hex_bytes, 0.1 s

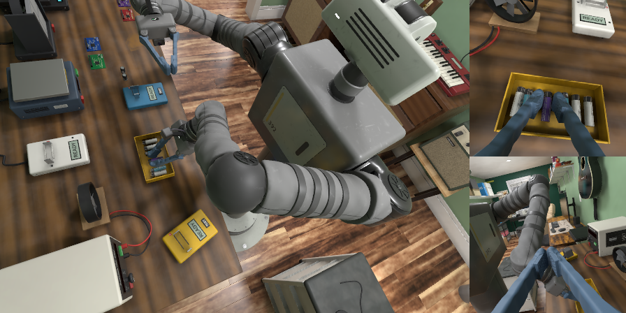R -57 504 479, 37 7 -93, -93 4 -36, 0. L -92 761 332, -63 74 -24, -35 0 94, 15. Camera 782, 20 88 43, 98 -22 0

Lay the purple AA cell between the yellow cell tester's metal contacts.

800800800800800800FFF8047FB8038008097FEF11
